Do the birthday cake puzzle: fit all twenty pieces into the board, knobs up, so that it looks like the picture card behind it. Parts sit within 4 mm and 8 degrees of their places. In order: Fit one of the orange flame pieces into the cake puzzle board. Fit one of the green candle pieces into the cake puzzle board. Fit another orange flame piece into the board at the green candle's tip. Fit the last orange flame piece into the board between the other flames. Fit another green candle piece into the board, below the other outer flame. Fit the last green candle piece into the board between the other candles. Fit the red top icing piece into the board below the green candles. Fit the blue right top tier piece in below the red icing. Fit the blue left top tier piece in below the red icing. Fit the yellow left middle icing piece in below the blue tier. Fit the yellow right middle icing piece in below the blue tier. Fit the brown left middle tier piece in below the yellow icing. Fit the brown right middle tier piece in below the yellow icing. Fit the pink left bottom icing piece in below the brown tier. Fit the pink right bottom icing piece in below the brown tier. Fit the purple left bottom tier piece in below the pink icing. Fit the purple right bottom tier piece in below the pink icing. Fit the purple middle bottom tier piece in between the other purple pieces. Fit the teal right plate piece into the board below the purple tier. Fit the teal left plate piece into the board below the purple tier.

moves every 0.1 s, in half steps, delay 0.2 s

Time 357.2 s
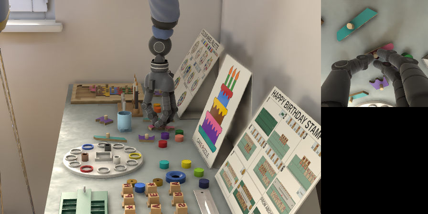C518 R502649686500600500581500442001t500488676i515514678m485507677e496494602

R453440541499520498500
R420452567498534501500
R405464585498542501500
R404468590498544501500
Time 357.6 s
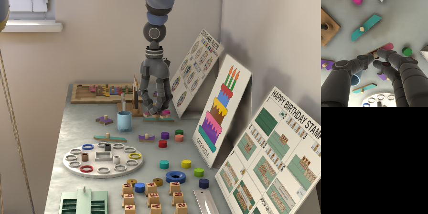C518 R493638693500600500573500431001t500488676i515514678m485507677e496489605

R408474592500542500500t500504499m500499500e517512587
R409476594500544500500i500495499e515512595
R411482597500546500500
R411492602500546500500m500499499
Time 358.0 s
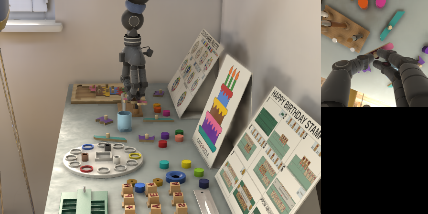C518 R474632712500600500548500412000t500488676i515515678m485506677e500491623

R416500606500544500500i500494498
R422506607500544500500e496538620
R426512609500544500500e490540622
R428516612500546500500e482548622
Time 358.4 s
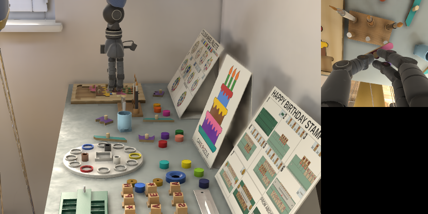C518 R457632733500600500517500401000t500488677i515514678m485505676e500499648

R431518613500544500500e476552616
R435518615502544499500e471546615
R439520617502544499500
R445520613502542499500
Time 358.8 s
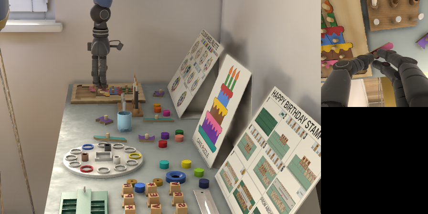C518 R443636757500600500485499401000t500488677i515514678m485505676e496508674

R455524592502534499500
R473524564502522499500
R487516530502512499500
hold
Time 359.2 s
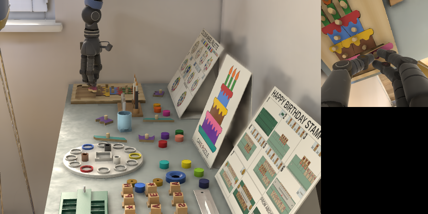C518 R434640775499600500462499407000t500488677i515514678m485505676e490515689

Rt500502499i500496498m500501501
R499498498
R498500501
R500508500503504501500
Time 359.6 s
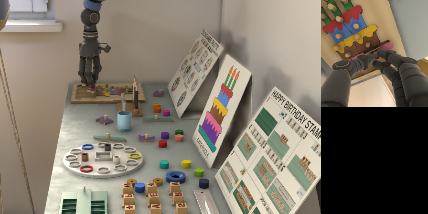C518 R433642777500600500459500409000t500488677i515514678m485506677e488518693

R502516499507508503500
R502520499
R500518500
R497516499
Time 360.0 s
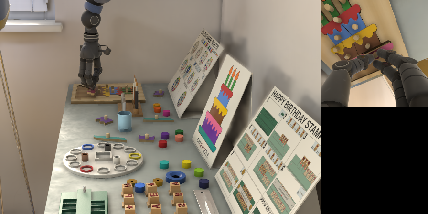C518 R434645777498600503456502410000t500488677i515514678m485506677e488521689

R497514499
R498510501
R500508500
hold
